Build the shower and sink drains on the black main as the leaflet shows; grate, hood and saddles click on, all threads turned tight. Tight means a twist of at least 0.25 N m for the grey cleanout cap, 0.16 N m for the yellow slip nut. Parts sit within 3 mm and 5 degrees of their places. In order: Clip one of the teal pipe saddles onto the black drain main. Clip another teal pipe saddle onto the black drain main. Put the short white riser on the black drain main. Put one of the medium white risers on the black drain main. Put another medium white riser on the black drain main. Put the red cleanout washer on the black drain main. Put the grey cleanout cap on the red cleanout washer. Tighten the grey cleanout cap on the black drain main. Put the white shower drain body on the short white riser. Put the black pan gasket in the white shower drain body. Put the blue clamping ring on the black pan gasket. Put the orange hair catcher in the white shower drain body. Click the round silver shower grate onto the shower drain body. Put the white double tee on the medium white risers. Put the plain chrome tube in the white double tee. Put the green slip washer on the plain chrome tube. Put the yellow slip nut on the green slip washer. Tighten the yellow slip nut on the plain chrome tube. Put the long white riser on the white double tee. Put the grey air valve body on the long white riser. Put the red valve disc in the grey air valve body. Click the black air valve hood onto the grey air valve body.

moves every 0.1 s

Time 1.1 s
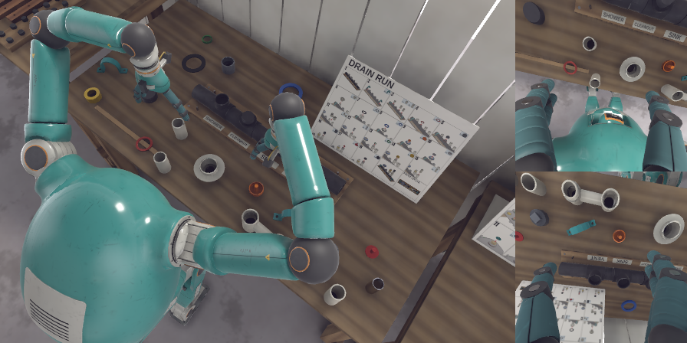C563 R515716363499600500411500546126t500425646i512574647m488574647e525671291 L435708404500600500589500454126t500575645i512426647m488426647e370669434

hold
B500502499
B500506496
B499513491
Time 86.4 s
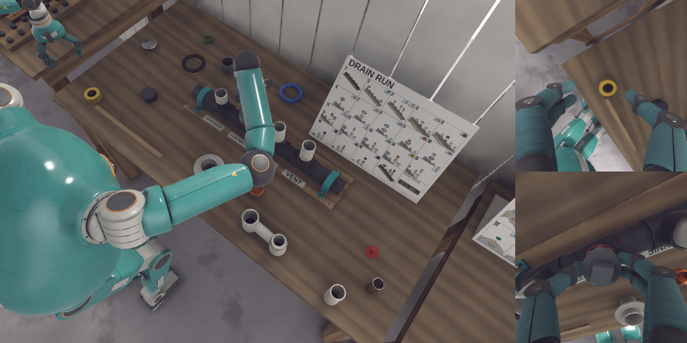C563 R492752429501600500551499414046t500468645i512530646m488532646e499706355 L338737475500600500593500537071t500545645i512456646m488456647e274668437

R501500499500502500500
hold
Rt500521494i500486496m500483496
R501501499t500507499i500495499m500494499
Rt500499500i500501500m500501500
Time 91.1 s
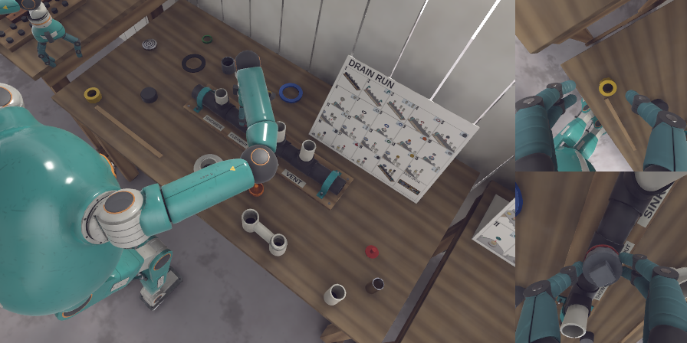C563 R492752429500600499481500402048t500468644i512532646m488533646e500698354 L338737475500600500593500537071t500545645i512456646m488456647e274668437

R500499500500541500500t500526491i500479495m500477494e500498500
R500499500500550500500t500526492
R500499500500551500500
R500499501500552501500
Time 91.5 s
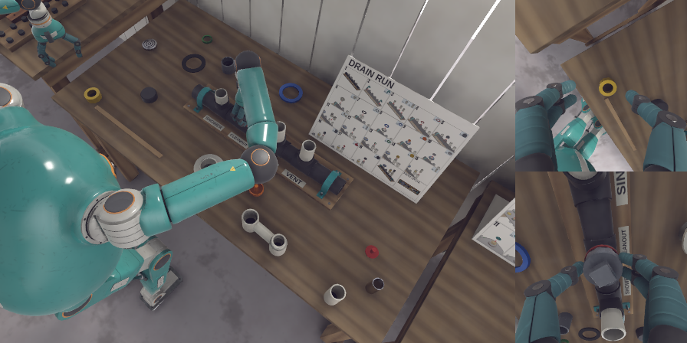C563 R492752428500600499430500428047t500469644i512532646m488533646e500699354 L338737475500600500593500537071t500545645i512456646m488456647e274668437

R500499501501552500500
R500499501501553500500e501499499
R501499502500552500500
R501499502500552500500
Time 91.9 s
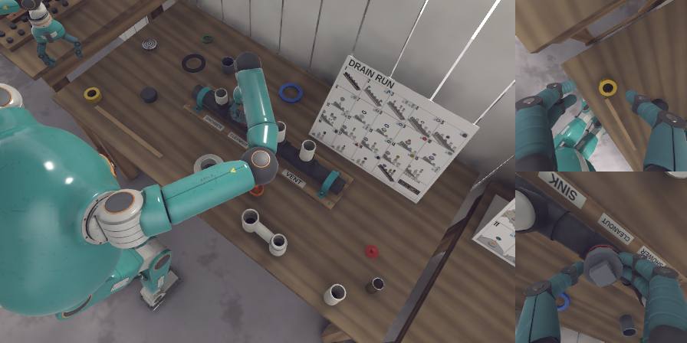C563 R492752428500600500400500498047t500469644i512532646m488533646e501699354 L338737475500600500593500537071t500545645i512456646m488456647e274668437

R501499502501553500500
R502499502501552500500
R502500502501552500500e500501501
R503500503500552500500
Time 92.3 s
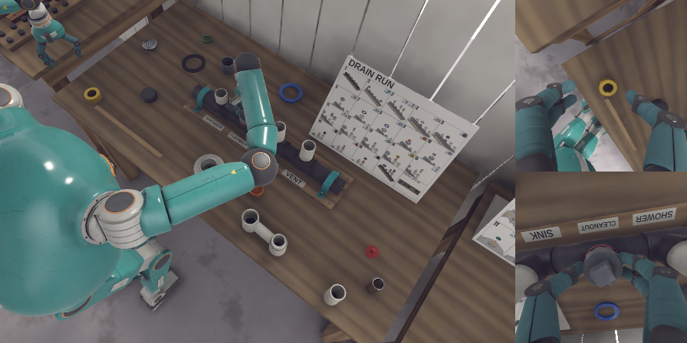C563 R491752428500600500434500575047t500469645i512532646m488533646e501701353 L338736475500600500593500537071t500545645i512456646m488456647e274668437

R503499502500553500500
R503500502501553500500e501500498
R504500502501552500500
R504500501500553500500
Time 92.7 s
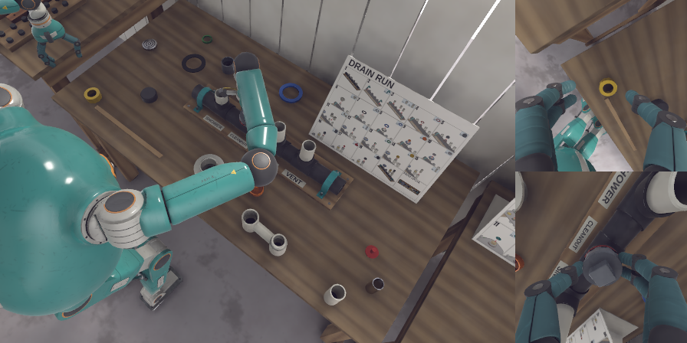C563 R491752428499600501496499600047t500468645i512531646m488533646e501701354 L338737475500600500593500537071t500545645i512456646m488456647e274668437

R504500501500553500500
R505500501500553499500
R504500500500552499500
R504500500500553500500e500500499
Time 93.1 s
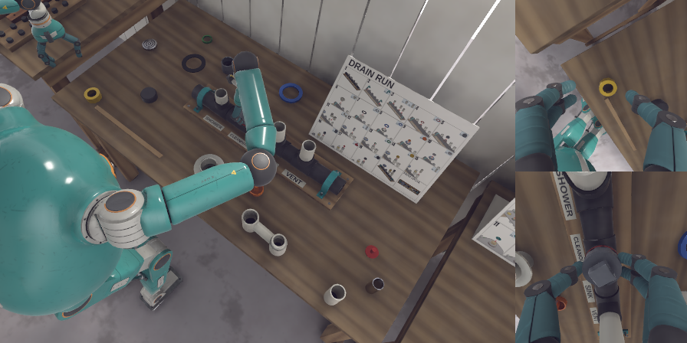C563 R491752429500600501574499567047t500468645i512531646m488532646e500703354 L338737475500600500593500537071t500545645i512456646m488456647e274668437

R504500499500553500500e500500500
R504500499500553500500e500501500
R504500498500553500500e500503501
R503500498499552500500e500503500
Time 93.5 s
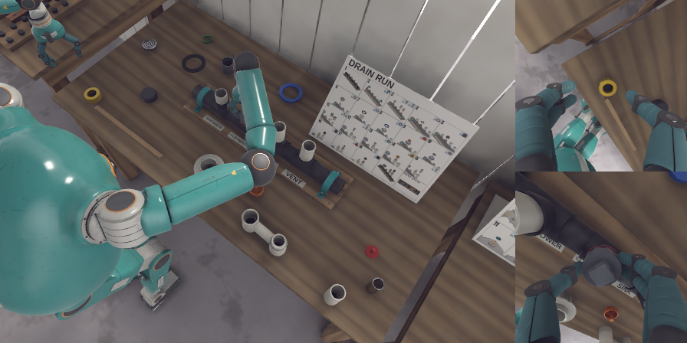C563 R491752429500600501600500495047t500468645i512531646m488532646e500704354 L338737475500600500593500537071t500545645i512456646m488456647e274668437

R503500498499549500500
R502500498499532499500
hold
hold
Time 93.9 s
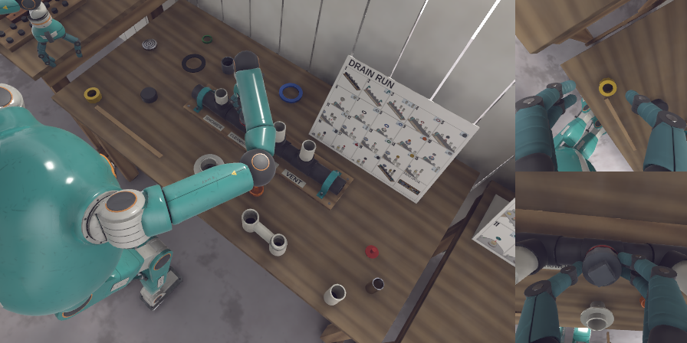C563 R491752429501600500587499450047t500468645i512531646m488532646e500705355 L338737475500600500593500537071t500545645i512456646m488456647e274668437

R502500498500500500500
Rt500521494i500485496m500484496
R501501498t500507498i500495499m500494499
Rt500499500i500501500m500501500
Rt500498500i500502500m500502500
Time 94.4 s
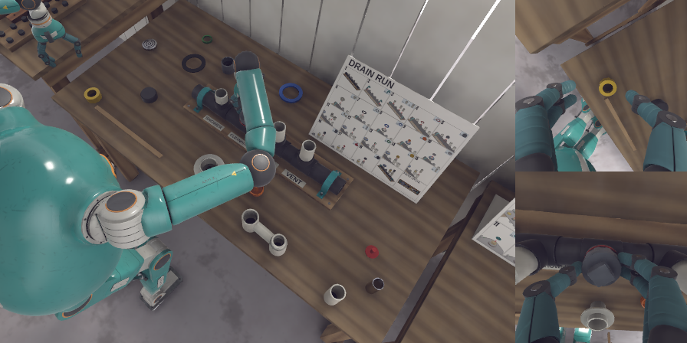C563 R491752429501600500587500450049t500466645i512531646m488532646e500705355 L338737475500600500593500537071t500545645i512456646m488456647e274668437

R501500498499495500500t500498500i500504500m500504500
R501500499500477500500t500497500i500504500m500505500
R500500499500457499500t500495500i500507500m500506500
R500500499500447499500t500495500e501495498
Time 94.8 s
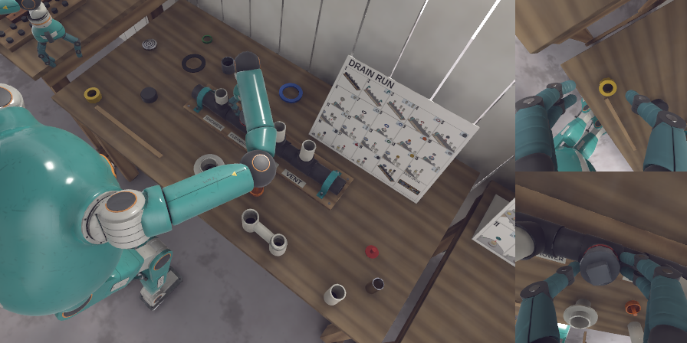C563 R492752428501600500598499481058t500461645i512536646m488537646e500704354 L338737475500600500593500537071t500545645i512456646m488456647e274668437

R500499500500445500500t500497500
R500499500500445500500
R500501499500445500500
R500500500500446500500
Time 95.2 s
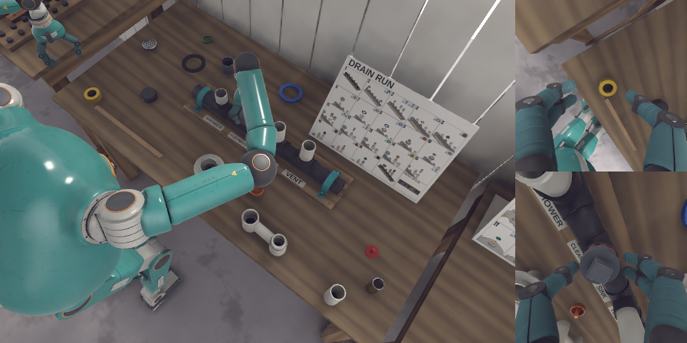C563 R492752428501600501581499559064t500458645i512539646m488540646e500703354 L338737475500600500593500537071t500545645i512456646m488456647e274668437

R500500500500446500500e501495500
R500500500500445500500
R501499500500445500500
R501500500500446500500
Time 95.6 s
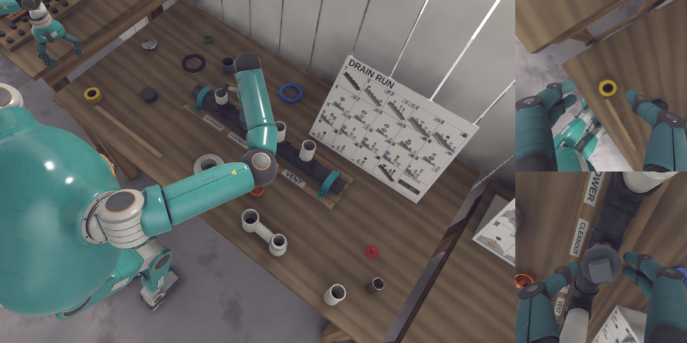C563 R492752428500600500513500599064t500458645i512539646m488540646e500702354 L338737475500600500593500537071t500545645i512456646m488456647e274668437

R500500500501445499500e501496499
R500500500501445499500
R501499500500445500500
R501500501499445500500
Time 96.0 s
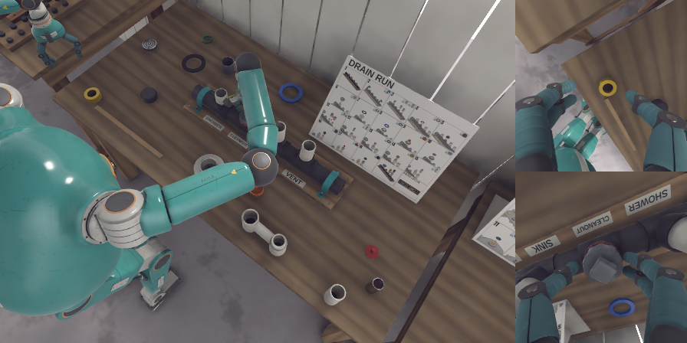C563 R492752428500600501445499583064t500458645i512539646m488540646e501701353 L338737475500600500593500537071t500545645i512456646m488456647e274668437

R500500501500445499500
R500500500500445499500e500496501
R500500500500450500500
R500500501500468500500
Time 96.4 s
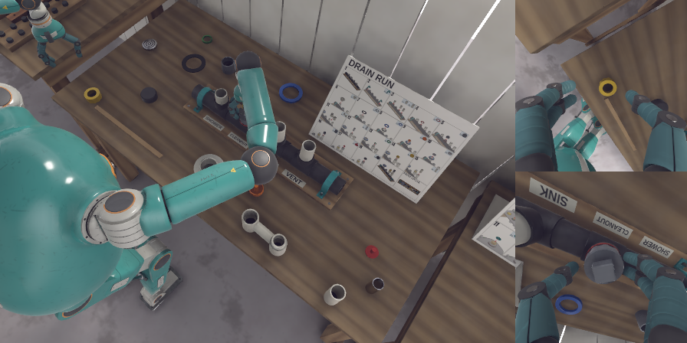C563 R492752428500600500400500509064t500458645i512539646m488540646e500699354 L338737475500600500593500537071t500545645i512456646m488456647e274668437

R500501500500488500500
R500500500
hold
Rt500504500i500496500m500496500
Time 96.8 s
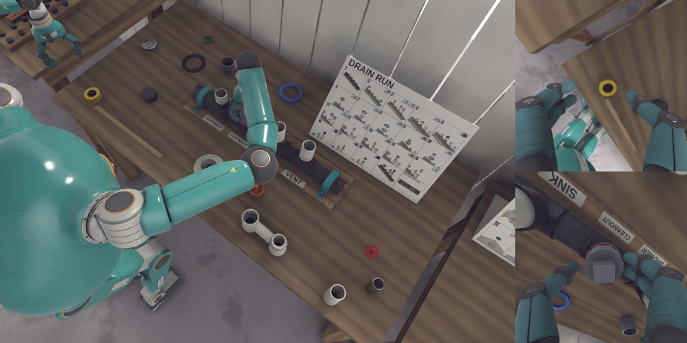C563 R492752428500600500400500498064t500458645i512539646m488540646e500700354 L338737475500600500593500537071t500545645i512456646m488456647e274668437

Rt500512500i500488500m500488500
Rt500512500m500488500
Rt500501500i500499500m500499500
Rt500506498i500494499m500495499
Rt500517495i500486497m500487497
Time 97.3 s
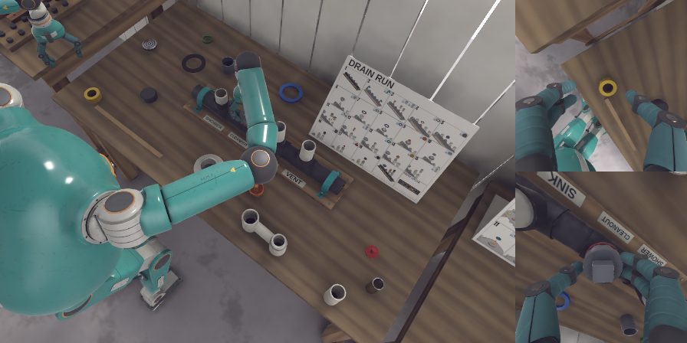C563 R492752428500600500400500498051t500466645i512534647m488534647e500700354 L338737475500600500593500537071t500545645i512456646m488456647e274668437

R501500500500503500500t500524492i500480495m500481495
R501500499500520500500t500522493m500481495
R501500499500539500500t500525492i500476494m500477494
R501500499500547500500e501499499
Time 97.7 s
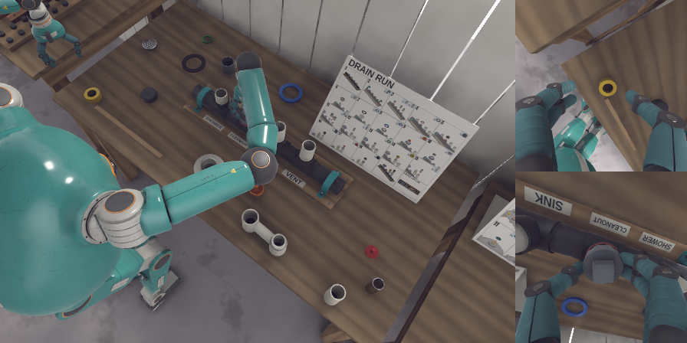C563 R492752428500600500406500535047t500469644i512533646m488533646e500700354 L338737475500600500593500537071t500545645i512456646m488456647e274668437

R500500500500549500500
R500501500500550500500
R501501500500550500500
R501501500500549500500
